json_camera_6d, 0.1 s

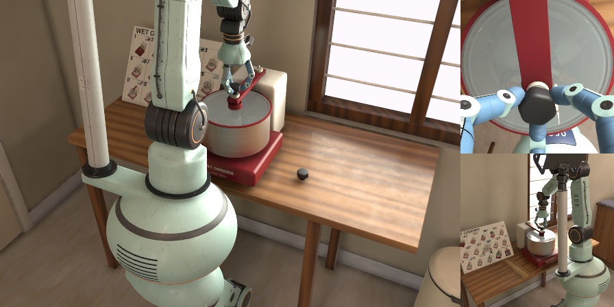R 13 -204 1416, 2 79 61, 47 53 -70, 29, tips 0 -23 146, 20 11 146, -19 11 146. Base. Camera 979, -2 -79 -61
{"arm": {"position": [0.013, -0.204, 1.416], "rotation": [0.881, -0.300, 0.366, 0.473, 0.529, -0.705], "gripper": 0.029, "thumb": [0.000, -0.023, 0.146], "index": [0.020, 0.011, 0.146], "middle": [-0.019, 0.011, 0.146]}, "base": [0.000, 0.000, 0.000]}

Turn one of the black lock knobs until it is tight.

{"arm": {"position": [0.012, -0.205, 1.414], "rotation": [1.000, -0.017, -0.007, 0.004, 0.608, -0.794], "gripper": 0.015, "thumb": [0.000, -0.018, 0.144], "index": [0.013, 0.007, 0.143], "middle": [-0.013, 0.007, 0.143]}, "base": [0.000, 0.000, 0.000]}
